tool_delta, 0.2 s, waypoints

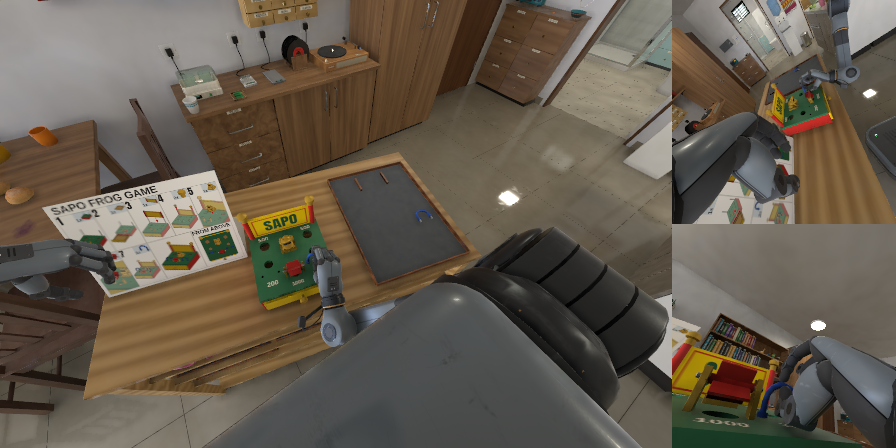R -62 624 350, -38 28 88, 20 -91 37, 0, tips 16 35 108, 25 56 109, 6 45 63, -14 43 57. L -468 440 176, 1 100 -1, -73 0 -68, 35, tips 17 -21 123, 26 -72 125, 6 -73 124, -15 -73 121. Base. Head -33 54. Camera 1597, 0 81 59, 100 0 0

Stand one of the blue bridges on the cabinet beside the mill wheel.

R500500500500500500505t501495500i501506500m500499504r500499504 L500500500t500500500i500500500m500500500r500500500 B500500500 E500500
